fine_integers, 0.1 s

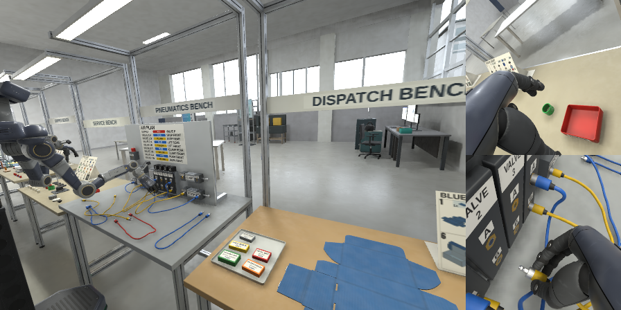R 620 -298 914, 39 16 -90, 0 -98 -18, 9, tips 15 34 124, 23 58 125, 6 58 124, -10 43 56, -22 42 51. L 410 452 1153, 16 13 -98, -77 -60 -21, 96, tips 15 12 123, 24 -106 124, 6 -106 125, -10 -40 66, -21 -39 60. Base. Camera -206 -1524 1416, 83 53 -19, 53 -85 -6
62045,-29808,91434,-29071,474,-5983,917,1479,3368,12419,2340,5786,12506,625,5783,12425,-991,4286,5588,-2187,4179,5064,41030,45173,115281,-26466,12990,-1334,9600,1520,1183,12315,2402,-10593,12423,634,-10626,12524,-964,-3991,6620,-2128,-3918,5999,0,0,0

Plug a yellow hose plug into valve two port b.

63018,-29791,91468,-29164,502,-5616,0,1802,5851,11423,2099,4415,11966,518,4722,11896,-1002,4309,5579,-2151,4180,5055,41008,45168,115289,-26467,12992,-1328,9600,1525,1185,12321,2407,-10587,12425,619,-10556,12539,-975,-3941,6647,-2111,-3918,6013,6,-4,-3
